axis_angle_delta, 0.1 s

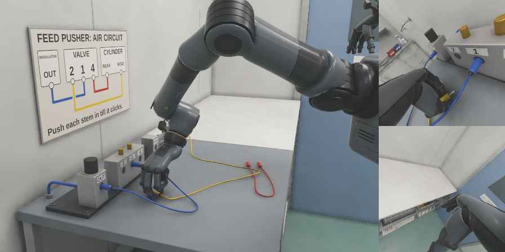R 535 -152 379, 0 0 -100, 100 0 0, 96, tips 17 -13 122, 29 106 124, 6 107 125, -18 107 121. L 221 620 16, 2 -1 -100, 67 -74 2, 15, tips 17 -31 124, 25 -64 124, 6 -61 124, -13 -40 67. Base. Camera -625 645 430, 96 -13 -26, -14 -99 0

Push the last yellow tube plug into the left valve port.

right position: 0.1 0.1 0.0; rotation: -0.89 -0.01 0.45 0.1
left position: 0.0 0.0 -0.3; rotation: -0.86 0.48 -0.15 0.4; gripper: 0.0; thumb: 0.0 -0.5 0.0; index: 0.0 0.4 0.0; middle: 0.0 0.5 0.0; ring: 0.0 0.0 0.0
base: 0.0 0.0 0.0
